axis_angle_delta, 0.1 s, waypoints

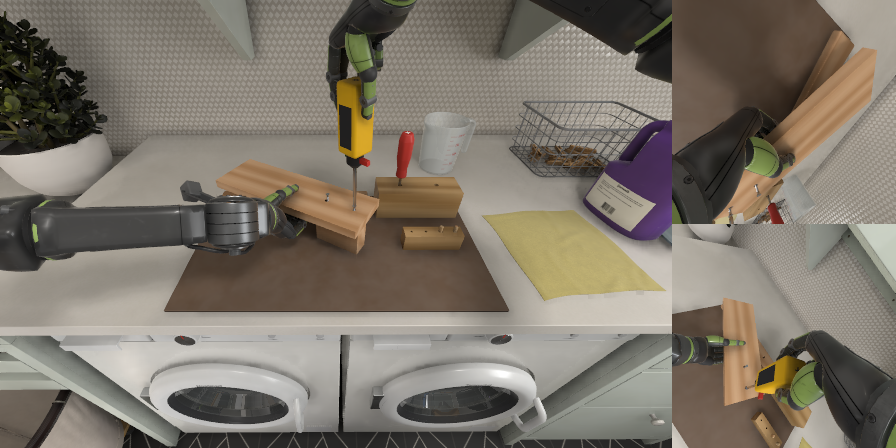R 528 -22 298, 1 -3 -100, 91 42 -1, 35, tips 5 20 123, 24 67 125, 8 72 125, -10 44 56, -22 42 51. L 590 91 94, 91 -42 2, -11 -19 98, 12, tips 15 -32 124, 19 -60 125, 4 -59 124, -13 -55 121, -27 -56 109. Base. Head 0 41. Camera 106 1 438, 75 0 -66, 0 -100 0

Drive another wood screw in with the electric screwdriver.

right position: 0.1 -0.1 -1.4; rotation: -0.45 0.56 -0.70 1.0; gripper: 2.0; thumb: 1.2 3.8 -1.3; index: -0.3 -1.5 -0.5; middle: -0.2 -1.9 -0.7; ring: 0.1 -0.1 -0.1; little: 0.0 0.0 0.0
left position: 0.0 0.0 0.0; rotation: -0.83 0.55 0.06 0.5; gripper: 0.1; thumb: 0.0 -2.4 -0.9; index: 0.1 2.1 -0.9; middle: 0.0 0.5 -0.2; ring: 0.0 0.3 -0.1; little: 0.0 0.0 0.0
base: 0.0 0.0 0.0
head: -0.2 0.0
